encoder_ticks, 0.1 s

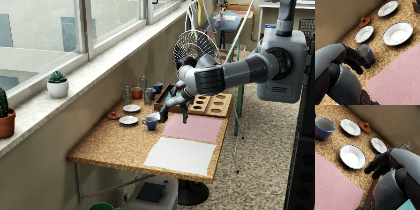R joints 26 43 -52 132 13 -89 66, 477 -70 90, 0 2 -100, 100 7 1, 71, tips 17 3 124, 28 90 125, 6 91 125, -16 90 121. L joints 67 71 -78 125 -136 64 -99, 470 111 73, 0 -3 -100, -100 4 0, 71, tips 17 -3 124, 28 -90 125, 6 -90 125, -16 -90 121. Torso joints 735. Base. Camera 91 1618 794, 27 -88 -39, -96 -29 0
2338,2533,1457,3544,2198,1034,2801,71,17,3,124,28,90,125,6,91,125,-16,90,121,2814,2851,1162,3476,497,2781,925,71,17,-3,124,28,-90,125,6,-90,125,-16,-90,121,735,0,0,2048

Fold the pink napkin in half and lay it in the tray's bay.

2318,2522,1426,3519,2155,1069,2815,71,17,3,124,28,91,125,6,91,124,-17,90,121,2793,2837,1151,3463,464,2767,938,71,17,-3,124,27,-91,125,6,-91,125,-17,-89,121,736,0,0,2048
